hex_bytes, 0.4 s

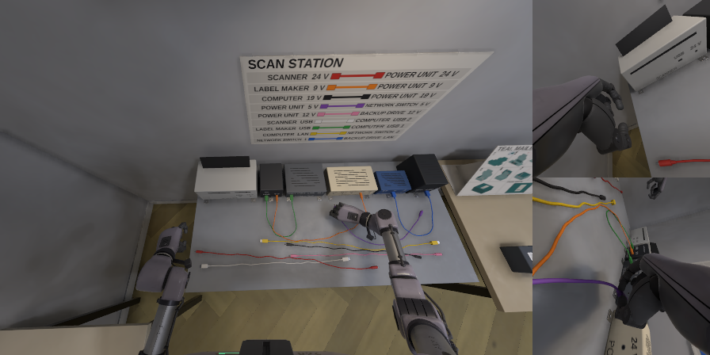R 352 882 217, -12 79 60, -99 -14 0, 0, tips 13 37 108, 22 57 110, 5 45 62, -12 42 55, -28 40 51. L -333 767 73, -2 99 10, 20 10 -98, 13, tips 16 -27 108, 23 -66 109, 5 -43 74, -11 -40 66, -27 -38 59. Base. Head 0 66. Camera 934, 0 91 41, 100 0 0

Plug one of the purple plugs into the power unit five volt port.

6317EB8318EB80D982FFF7FC7DC81680081F819800800800800800800800800800800800800800800800DE9800800800800800800800800800800800800800800800800800800800800
